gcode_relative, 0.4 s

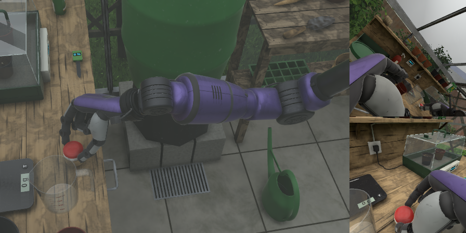R 937 -474 940, 44 28 -85, 55 -84 1, 31, tips 29 46 217, 28 126 219, 11 79 110, -17 76 98, -38 73 89. L 649 78 1118, 13 -99 -6, -99 -13 -3, 168, tips 26 18 216, 37 -182 218, 7 -183 219, -22 -184 213, -49 -181 180. Camera 866 297 2096, -17 -58 -80, -98 19 7

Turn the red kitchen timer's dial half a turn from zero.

T1 G91 G1 X-0.3 Y1.8 Z-0.2 A0.0 B0.3 C-15.7 S15.4
